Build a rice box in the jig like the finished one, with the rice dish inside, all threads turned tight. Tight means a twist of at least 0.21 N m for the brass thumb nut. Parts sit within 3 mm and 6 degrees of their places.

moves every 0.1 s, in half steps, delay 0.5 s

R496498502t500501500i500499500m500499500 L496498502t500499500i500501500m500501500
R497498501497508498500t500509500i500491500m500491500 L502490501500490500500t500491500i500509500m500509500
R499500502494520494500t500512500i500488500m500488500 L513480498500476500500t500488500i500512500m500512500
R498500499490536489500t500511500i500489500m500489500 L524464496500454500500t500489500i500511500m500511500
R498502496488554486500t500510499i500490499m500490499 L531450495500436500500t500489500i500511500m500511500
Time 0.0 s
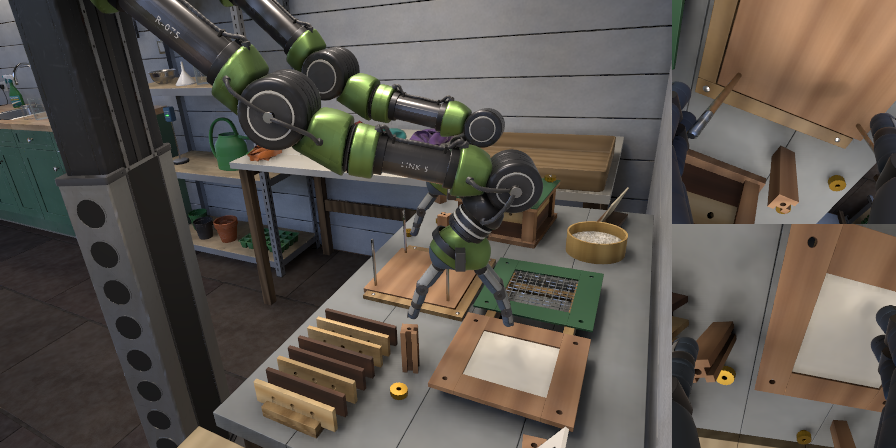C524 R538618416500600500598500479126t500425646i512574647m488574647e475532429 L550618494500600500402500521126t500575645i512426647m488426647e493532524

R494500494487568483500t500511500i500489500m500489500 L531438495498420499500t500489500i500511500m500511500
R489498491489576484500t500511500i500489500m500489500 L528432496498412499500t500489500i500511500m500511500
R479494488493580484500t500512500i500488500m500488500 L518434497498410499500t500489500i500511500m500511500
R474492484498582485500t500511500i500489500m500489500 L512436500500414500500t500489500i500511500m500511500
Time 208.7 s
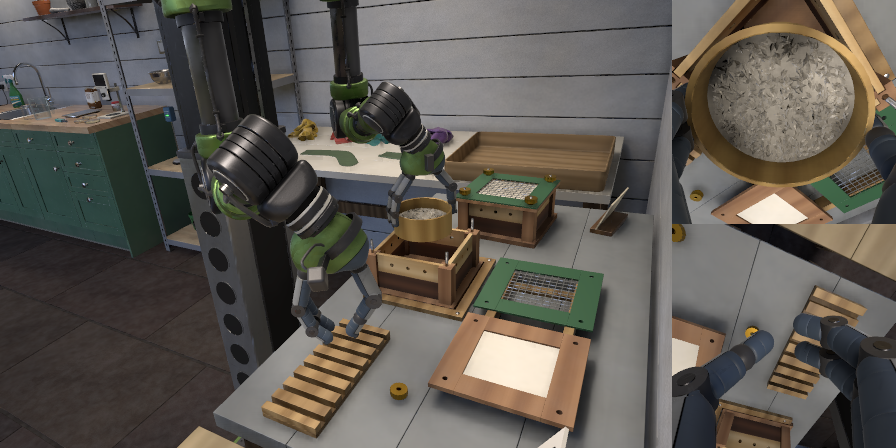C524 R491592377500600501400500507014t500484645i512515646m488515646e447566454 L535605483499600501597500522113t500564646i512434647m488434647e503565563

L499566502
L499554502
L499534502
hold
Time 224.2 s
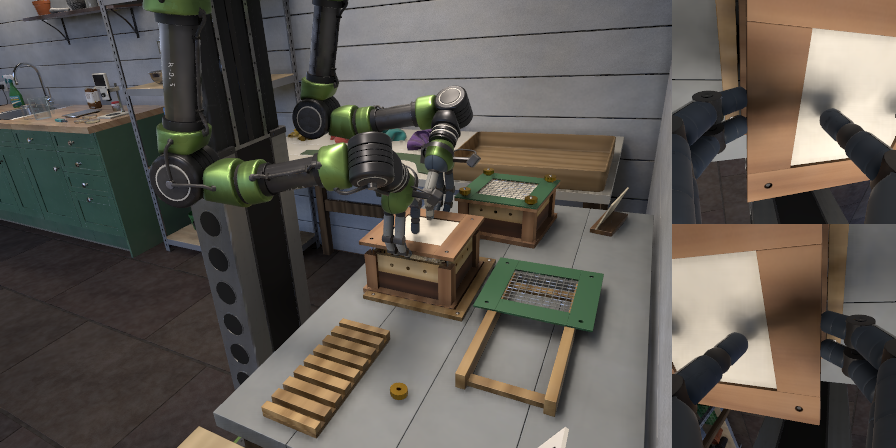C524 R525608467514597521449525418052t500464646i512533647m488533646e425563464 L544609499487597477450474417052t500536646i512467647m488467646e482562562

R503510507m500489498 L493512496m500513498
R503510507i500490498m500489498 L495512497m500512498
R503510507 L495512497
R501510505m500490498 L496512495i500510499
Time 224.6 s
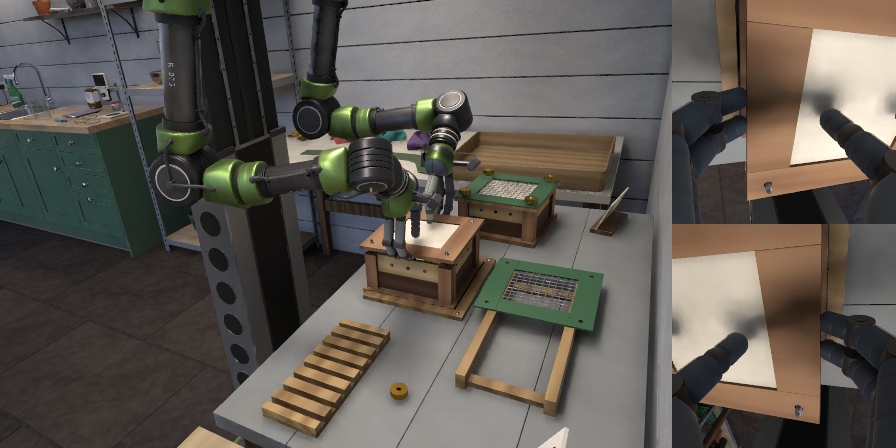C524 R525611467514597521449525418052t500464646i512533646m488533646e425563464 L545611499487597477450474417052t500536646i512467646m488467647e482562562

R501508505i500491498
Rm500490498 Li500509499m500512498
Rm500491498 L495502497i500509498m500511497
Ri500491499
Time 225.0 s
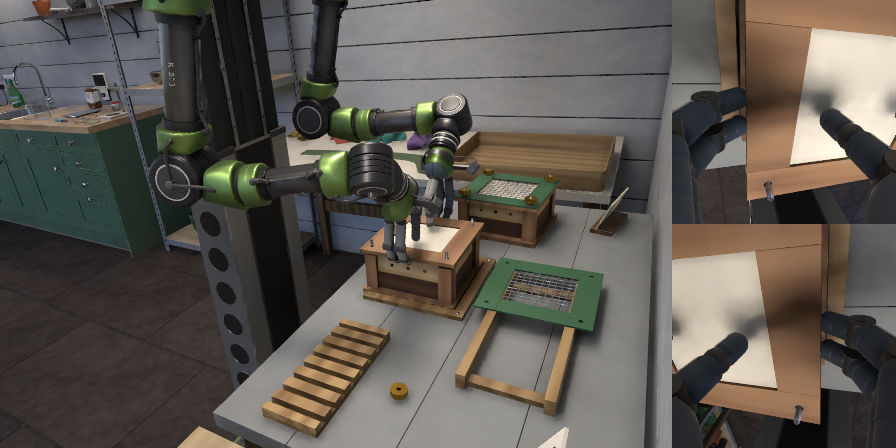C524 R525613467514597521449525418052t500464646i512533646m488533646e425563464 L544613499487596477450474417053t500536646i512466647m488466647e482562562

Rm500491499 Li500508498
Ri500491499 Lm500510498
R502498504i500491499 Li500507499
R498498496m500491499 L498500503
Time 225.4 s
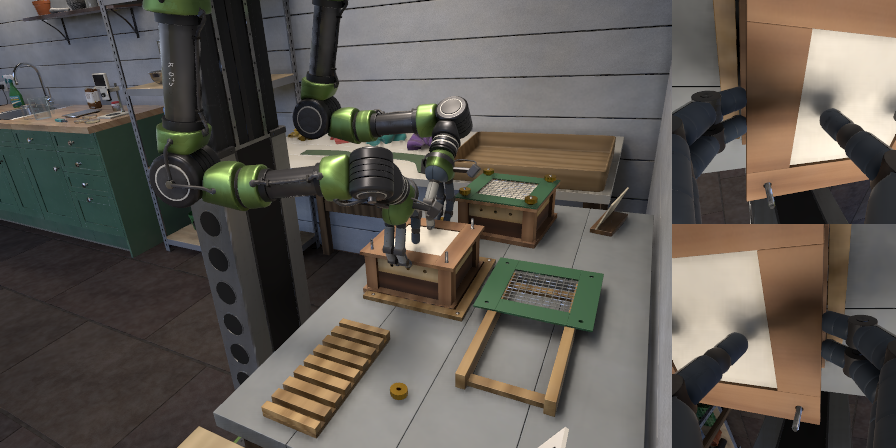C524 R525614467514597521449526418053t500464646i512534646m488534646e425563464 L545614499487596477450474417052t500536646i512466647m488466647e482562562

R493498489i500491499 L503498514i500506499m500509499
R487496478i500492499 L510496522
R482490473i500495499m500494499 L515490530i500503500m500506500
R486472477i500502500m500501500 L512470523i500497501m500500501
R491450488i500507501m500507501 L508446514i500494501m500493501
R501424494i500507501m500508501 L505412503i500494501m500491501
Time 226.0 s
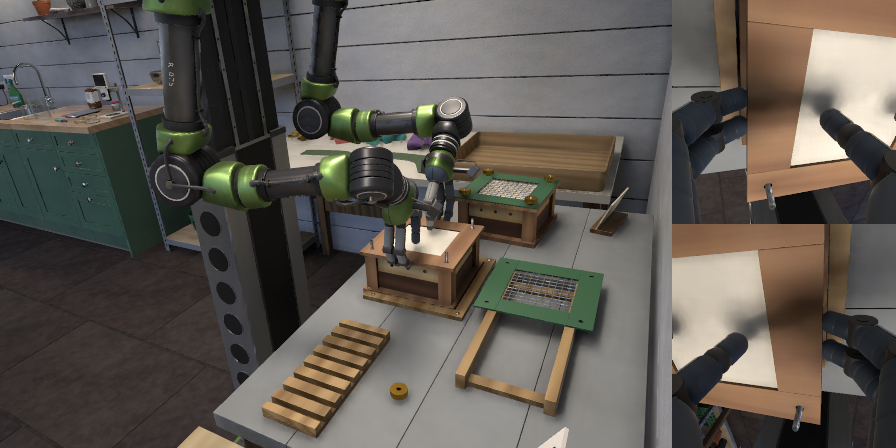C524 R525614467514597521449526418053t500464646i512534646m488534646e425563464 L545614499487596477450474417052t500536646i512467646m488467646e482562562

R510404492i500506501 L510388495
R522408487 L521386485
R536426480m500502500 L534402474
R555458470 L551436463
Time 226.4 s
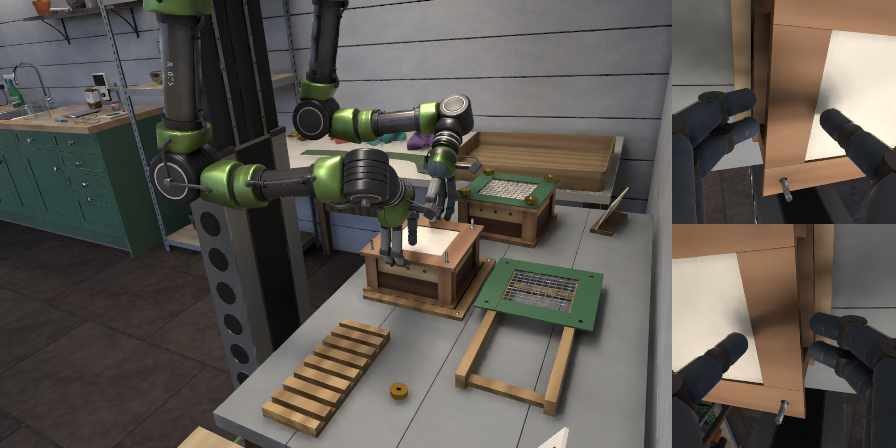C524 R522611463515596522450527418047t500464646i512528646m488527645e424563466 L547611503486596476450473418047t500536646i512470646m488474646e482562559

R572488462 L566470453
R589522453 L582512442
R600546446 L592544432
R606562440 L598570426
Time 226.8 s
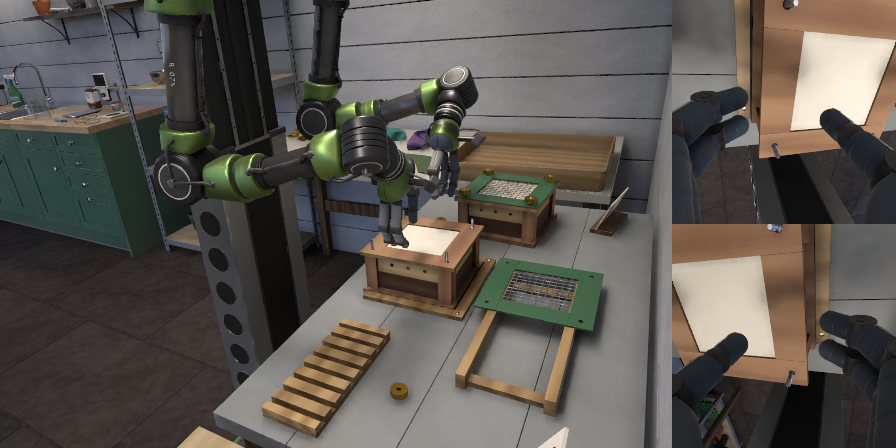C524 R524596461515596522450526418053t500464646i512535647m488534646e429564464 L549594502487596477450473417053t500536646i512466647m488466646e488564558

R608568441501500498500 L598582426
R606570440 L597588428
R605570442 L596590430
R601568444 L594588433499502497500
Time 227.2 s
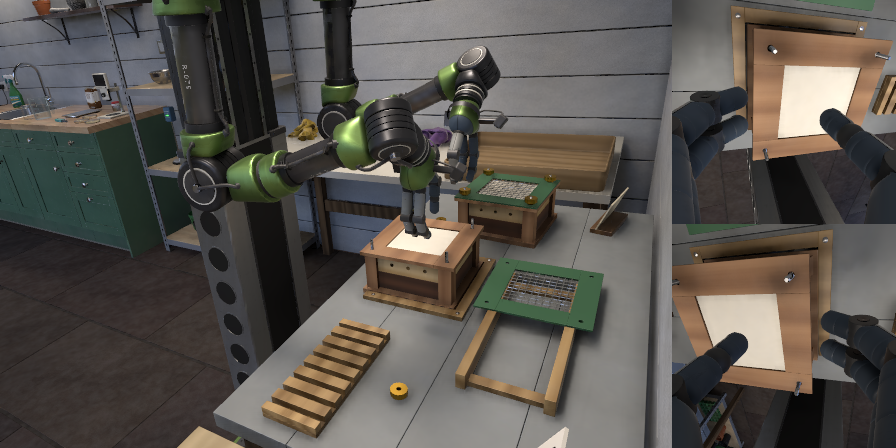C524 R537595454514596522450526418054t500464646i512535647m488535646e444566459 L561590494486596477450473418053t500536646i512466647m488466646e503566552

R595564447 L589584437
R578552456 L574570447
R559538468 L555552459
R532522482 L531530476
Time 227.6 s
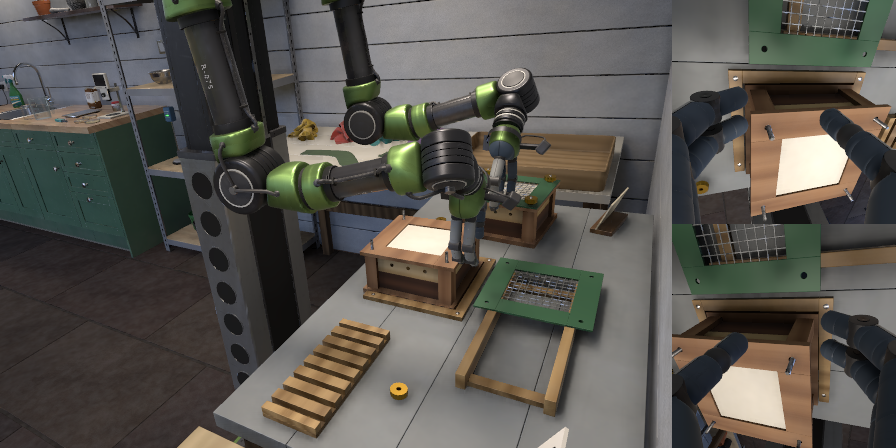C524 R553605445514596523450527418054t500464646i512535647m488535646e458565453 L576602482485596477450473418053t500536646i512466647m488466646e515565546

R513508494500500500500
hold
hold
hold
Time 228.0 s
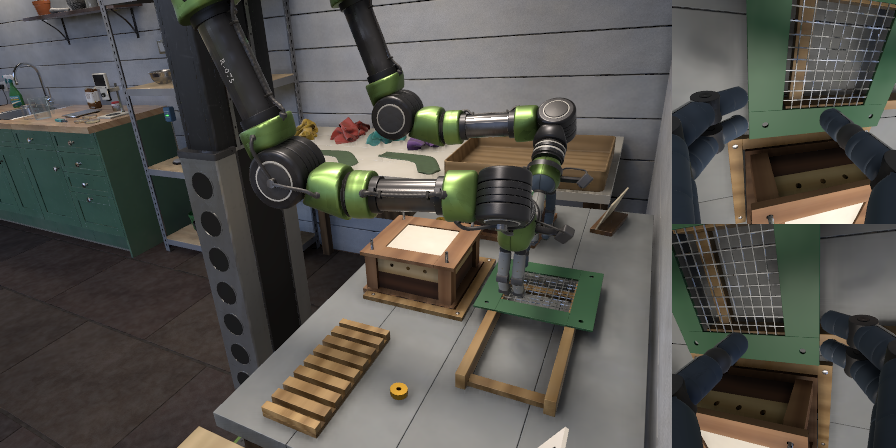C524 R572618435514596523450527418054t500464646i512535647m488535646e477559444 L593617470485596477449473418053t500536646i512466647m488466646e534560536

hold
hold
hold
R498500499 L498500499
